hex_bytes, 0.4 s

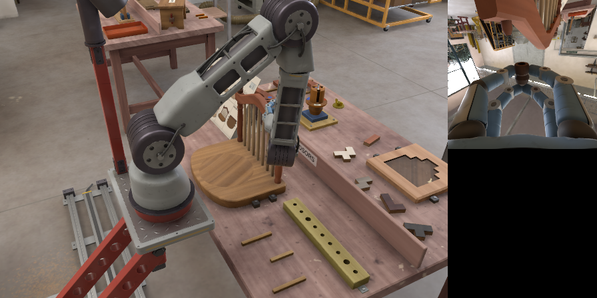R 169 657 1183, 9 -4 100, -100 -3 9, 18, tips 19 -17 146, 18 16 146, -18 4 145, -18 -5 145. Base. Camera 1012, -1 57 82, 100 2 0

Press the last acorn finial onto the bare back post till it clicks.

92D76E79D7FD8527B4FB8800800800800800800800800800800800800800800800
